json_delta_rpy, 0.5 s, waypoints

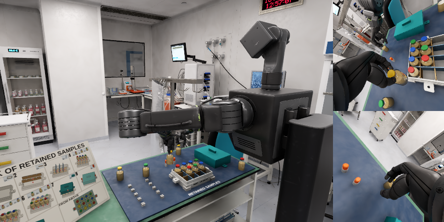R 617 -24 1025, 1 1 -100, 97 22 1, 29, tips 12 18 105, 20 60 105, 5 60 105, -9 34 56, -18 33 50. L 477 155 1074, 1 1 -100, -66 76 0, 18, tips 13 -23 104, 20 -53 105, 5 -53 105, -8 -35 52, -17 -34 47. Base. Camera -328 695 1515, 82 -53 -22, -54 -84 1

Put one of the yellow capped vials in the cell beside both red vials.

{"right": {"position": {"x": 81.1, "y": -38.5, "z": -13.2}, "rotation": {"roll": -0.9, "pitch": 0.9, "yaw": -12.4}, "thumb": {"thumb_x": 0.2, "thumb_y": -0.8, "thumb_z": 0.0}, "index": {"index_x": 0.0, "index_y": 0.1, "index_z": 0.0}, "middle": {"middle_x": 0.0, "middle_y": -0.1, "middle_z": 0.0}, "little": {"little_x": 0.3, "little_y": 0.0, "little_z": 0.1}}, "left": {"position": {"x": -67.6, "y": -36.8, "z": -30.1}, "rotation": {"roll": -0.4, "pitch": 0.4, "yaw": -11.0}, "grip": 0.04, "thumb": {"thumb_x": -0.1, "thumb_y": -4.1, "thumb_z": -1.1}, "index": {"index_x": -0.5, "index_y": 2.3, "index_z": -0.8}, "middle": {"middle_x": 0.0, "middle_y": 1.4, "middle_z": -0.6}, "ring": {"ring_x": -0.1, "ring_y": -0.1, "ring_z": -0.1}, "little": {"little_x": 0.3, "little_y": 0.0, "little_z": -0.1}}}
